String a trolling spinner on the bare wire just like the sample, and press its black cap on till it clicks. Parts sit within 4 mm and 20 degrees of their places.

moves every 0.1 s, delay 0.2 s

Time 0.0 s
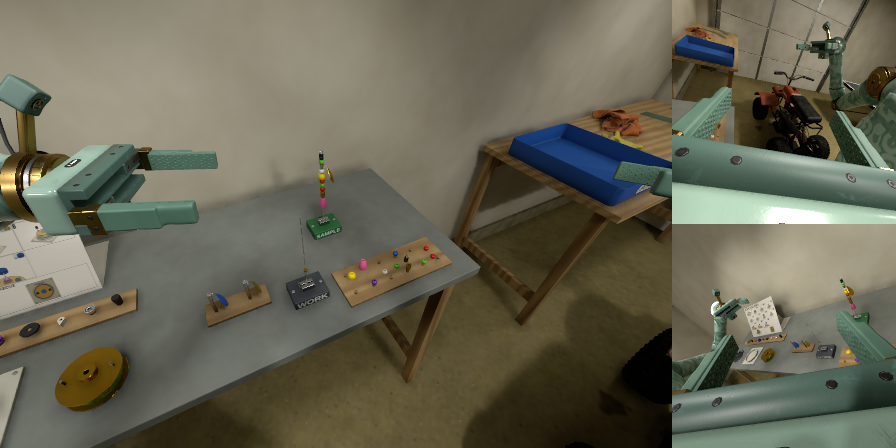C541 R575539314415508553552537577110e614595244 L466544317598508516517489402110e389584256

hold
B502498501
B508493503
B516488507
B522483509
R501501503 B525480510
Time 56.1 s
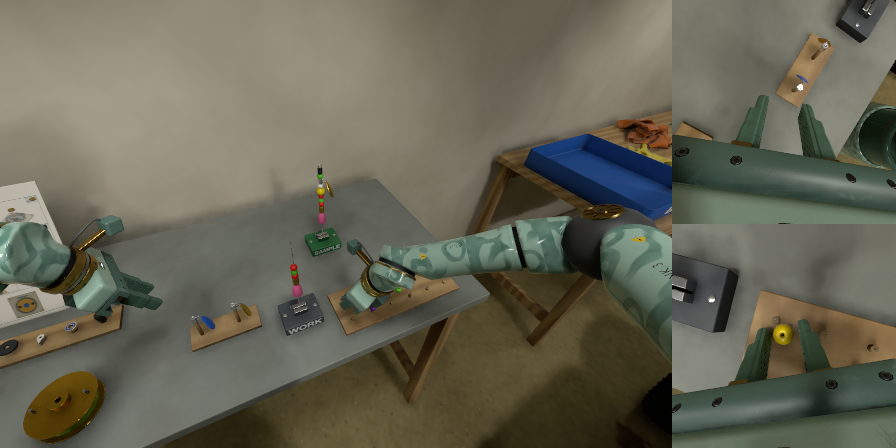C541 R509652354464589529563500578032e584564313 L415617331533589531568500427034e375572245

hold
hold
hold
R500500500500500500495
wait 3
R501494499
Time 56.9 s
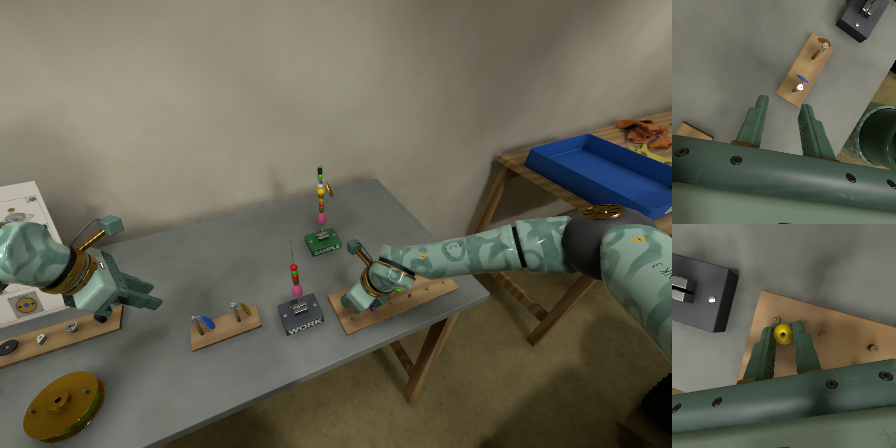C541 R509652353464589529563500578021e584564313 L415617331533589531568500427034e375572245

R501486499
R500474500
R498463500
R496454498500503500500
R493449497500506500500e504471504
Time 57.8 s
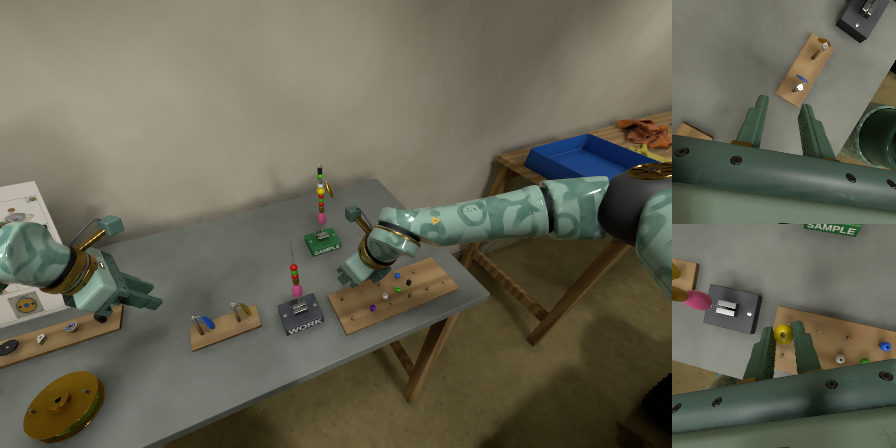C541 R506623353467589532570500572021e588546315 L415617331533589531568500427034e375572245

R486449495499510500500
R482450494500510500500e481470505
R475455492500509500500e476470505
R469462491500507499500
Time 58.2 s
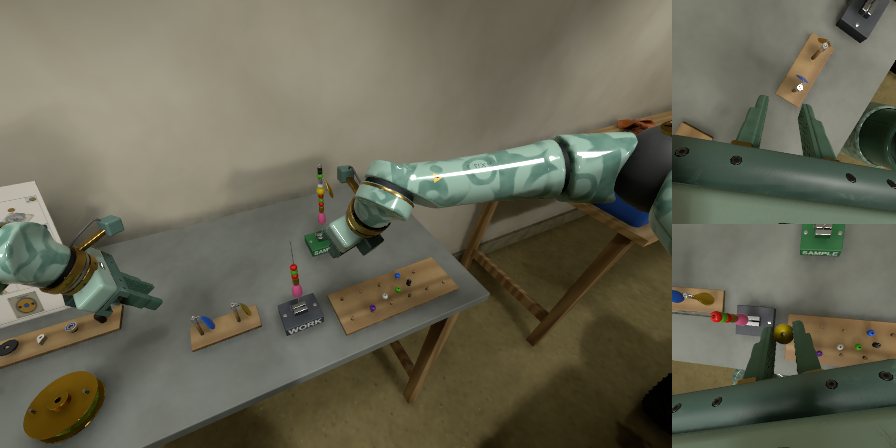C541 R501601351472589536579500561021e584534317 L415617331533589531568500427034e375572245

R464475489
R463491488500501500500
R472499492
R483501495
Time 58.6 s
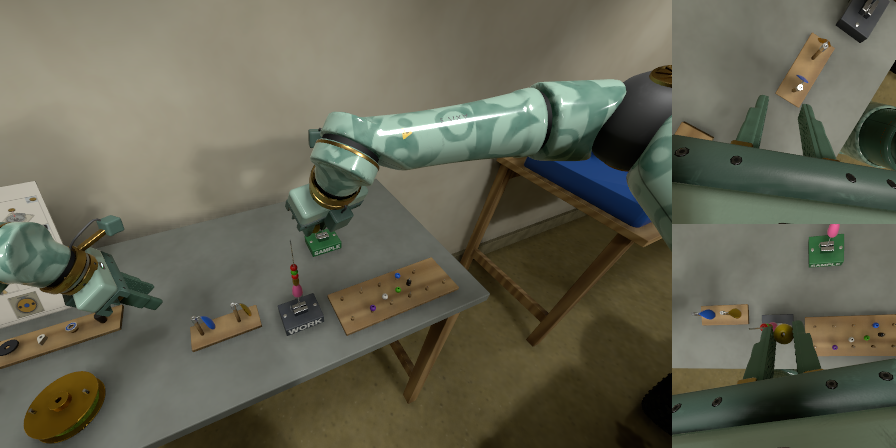C541 R489588348476589538584499554021e573527319 L415617331533589531568500427034e375572246

R493500497
R498500498
hold
hold
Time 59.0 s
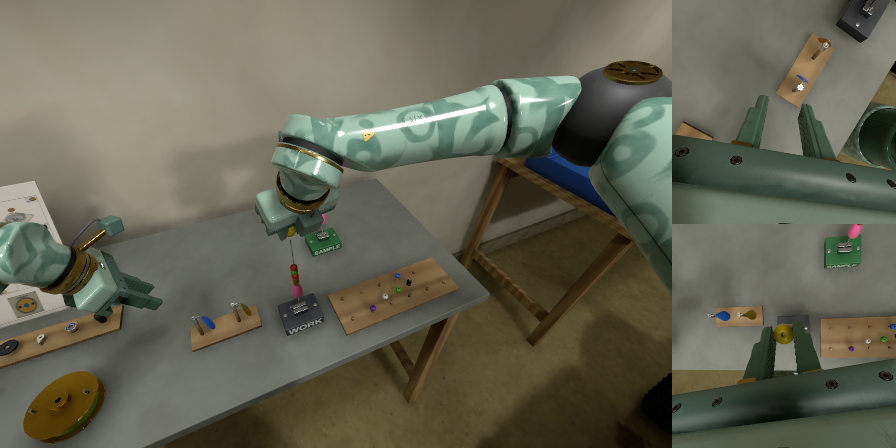C541 R481588346475589539584500554021e565527320 L415617331533589531568500427034e375572245

R500501500
R500503500
R500505500
R501505499
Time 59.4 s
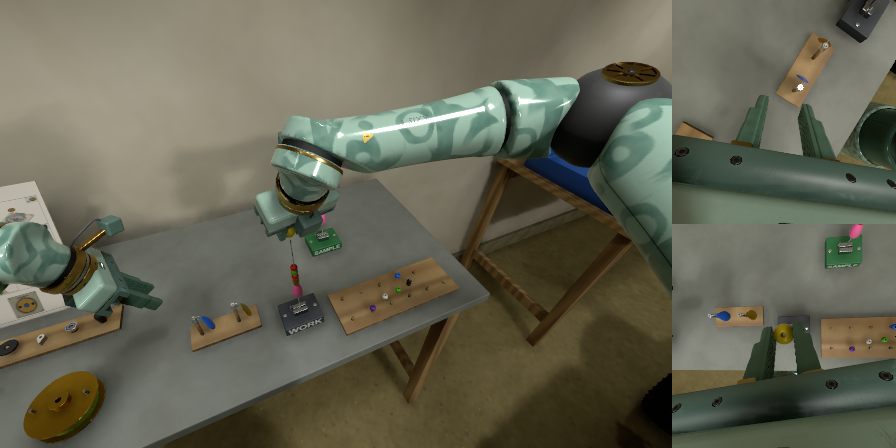C541 R480589346475589539584500554021e565528320 L415617331533589531568500427034e375572245

R501505499
R501505500
R500506500
R500506500
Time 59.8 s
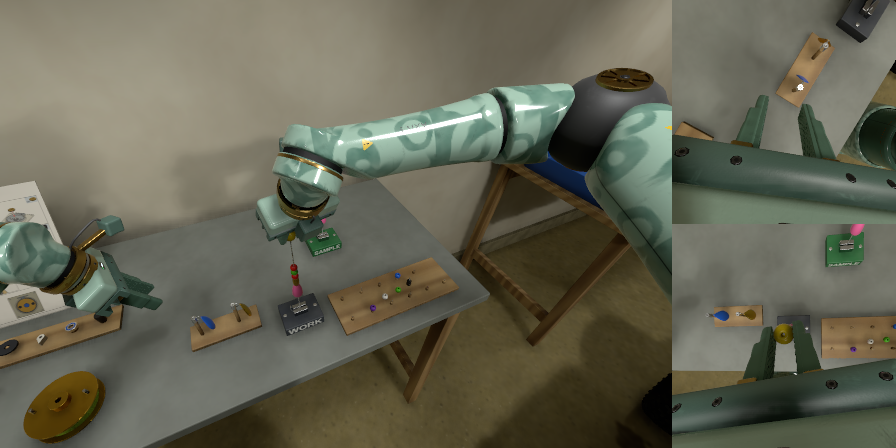C541 R481591346475589538584500554021e565529320 L415617331533589531568500427034e375572245

R500504500
hold
hold
hold
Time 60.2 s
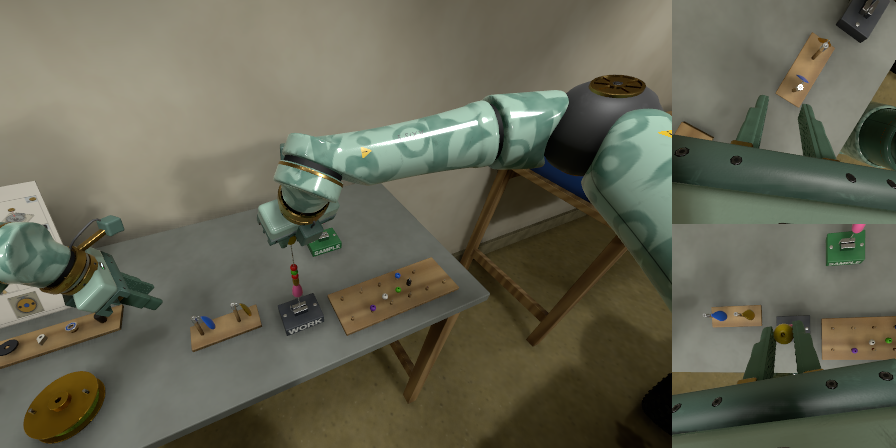C541 R481593346475589539584500554021e565530320 L415617331533589531568500427034e375572245

R500503499
R500508499
R500516499
R500522500
R500526500
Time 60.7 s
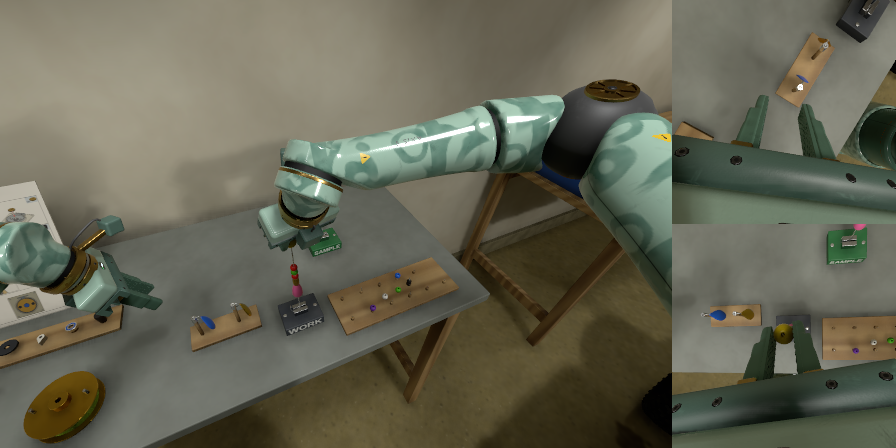C541 R480597346475589539584500554021e564532320 L415617331533589531568500427034e375572245

R500525500
R501519499
R500511499500500500513
R500505499
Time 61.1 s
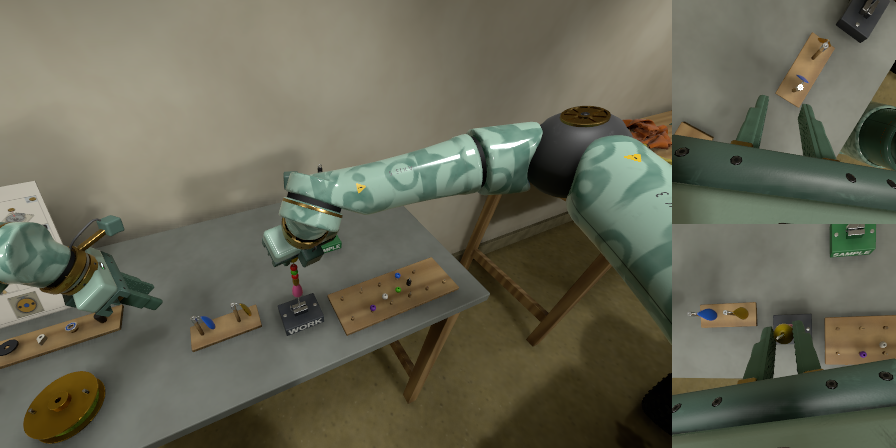C541 R481607346475589538584500554021e563539321 L415617331533589531568500427034e375572245

hold
hold
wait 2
R503499495
R508500490
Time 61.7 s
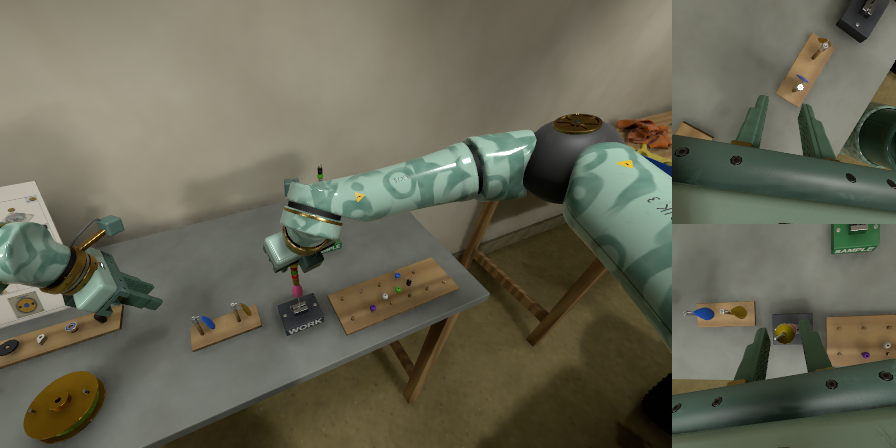C541 R480608346475589538584500554034e563539321 L415617331533589531568500427034e375572245

R516502482
R525505478500500500491
R535513486500503500500e529502496
R541521499500505500500
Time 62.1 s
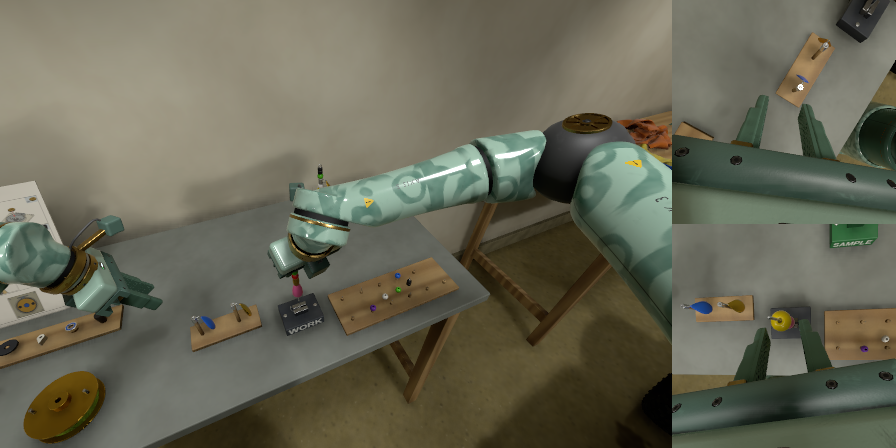C541 R484609342475589539584500554034e567539321 L415617331533589531568500427034e375572245

R542526511499505500500
R540528518499505500500
R540528522500506500500
R540529522500506500500
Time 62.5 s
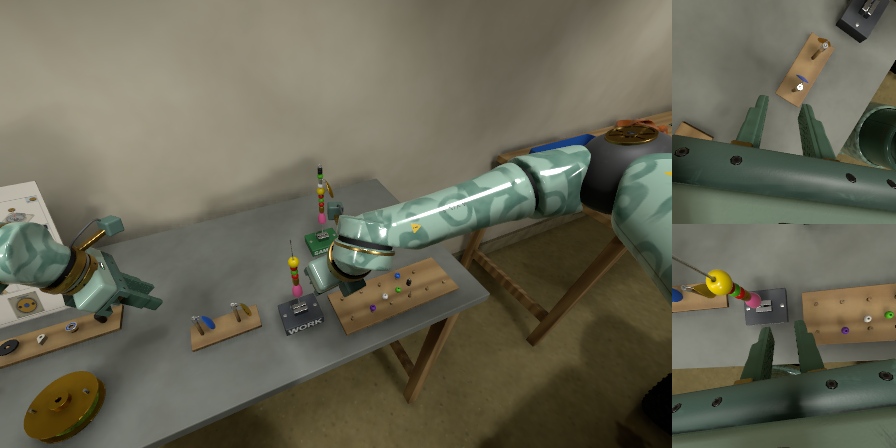C541 R500617340477589540587500550025e580543318 L415617331533589531568500427034e375572245

R540529522500506500500e522512490
R539528522500505500500
R535525520500505499500
R530521516500504500500
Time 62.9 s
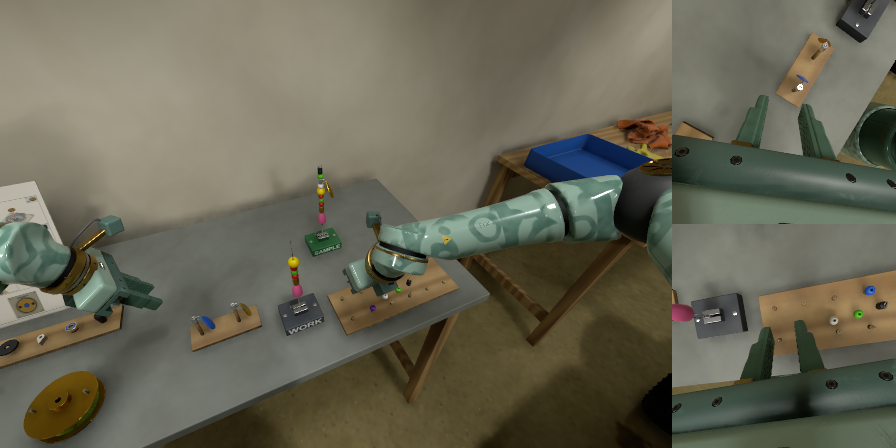C541 R517629349480589541591500542025e591549314 L415617331533589531568500427034e375572245

R521514511500503500500
R513508507
R506504503
R502501501
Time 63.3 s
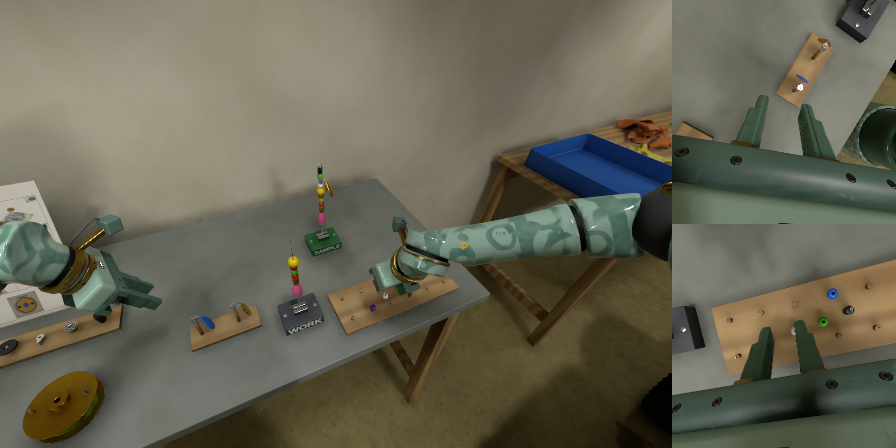C541 R530638356483589542593500537025e597553310 L415617331533589531568500427034e375572245

hold
hold
hold
R500504500
R500510500
